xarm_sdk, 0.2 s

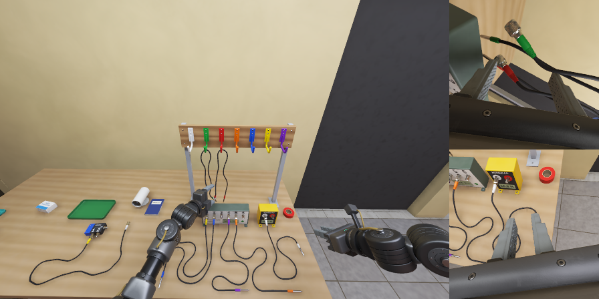R 492 -347 229, 67 23 -71, 33 -94 0, 22. L 722 63 170, 84 -45 -31, 35 1 94, 75. Base. Head 0 31. Camera 140 0 787, 85 0 -52, 0 -100 0
right.set_servo_cartesian([491.6, -346.8, 228.8, 179.9, -45.0, 19.2])
right.set_gripper_position(168)
left.set_servo_cartesian([722.1, 62.9, 170.3, 108.5, 9.5, 65.2])
left.set_gripper_position(578)
base.move(0.0, 0.0, 0.0)
head.move(0.0, 31.4)

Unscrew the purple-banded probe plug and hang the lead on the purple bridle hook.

right.set_servo_cartesian([491.7, -346.8, 228.8, 179.9, -45.0, 19.2])
left.set_servo_cartesian([701.4, 85.8, 178.4, 109.6, 5.0, 62.8])
head.move(-0.2, 31.6)
